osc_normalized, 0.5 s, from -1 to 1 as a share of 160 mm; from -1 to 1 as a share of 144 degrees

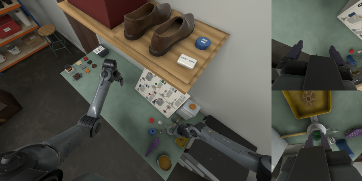R 408 -223 29, 6 16 -98, -94 34 0, 28. L 553 325 208, 0 0 -100, 0 -100 0, 94. Base. Camera 217 23 934, 40 16 -90, 37 -93 0

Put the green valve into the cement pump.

[0.001, -0.003, -0.016, -0.001, 0.004, 0.000, 0.16, 0.000, 0.000, 0.000, 0.000, 0.000, 0.000, -1.00, 0.000, 0.000, 0.000]
